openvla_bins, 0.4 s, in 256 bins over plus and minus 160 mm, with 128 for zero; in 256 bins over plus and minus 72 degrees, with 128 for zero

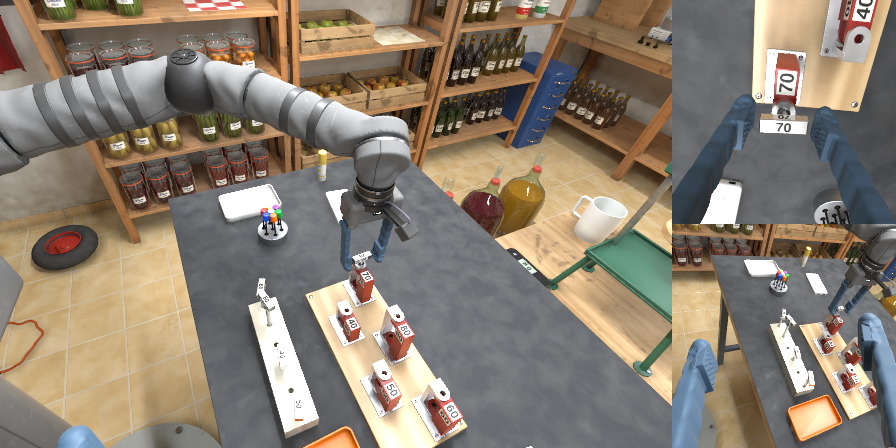R -196 148 196, 6 -34 94, 92 -34 -18, 124. L 52 65 700, -6 71 70, -93 22 -30, 51. Camera 1510, 6 -72 -69

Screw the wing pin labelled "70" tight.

128 128 128 128 128 128 255 128 128 128 134 62 64 105
